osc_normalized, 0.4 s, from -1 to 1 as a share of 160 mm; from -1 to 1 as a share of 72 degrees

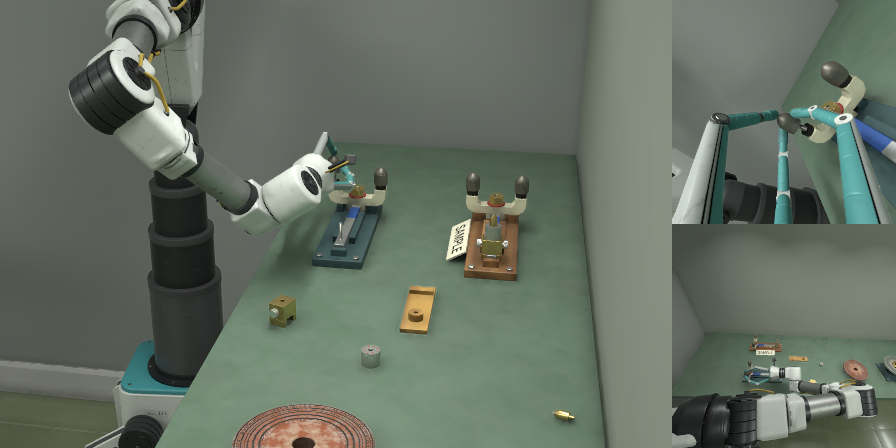R 345 -149 119, 16 97 -15, -3 -15 -99, 22, tips 0 -16 198, 16 9 199, -16 8 199. Base. Camera 481 -2004 795, -6 91 -40, 100 7 -1

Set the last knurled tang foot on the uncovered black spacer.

[0.000, -0.001, -0.038, 0.060, -0.019, 0.002, 0.92, 0.000, 0.000, 0.000, 0.000, 0.000, 0.000, 0.006, 0.004, -0.002, 0.000, 0.000, 0.000]
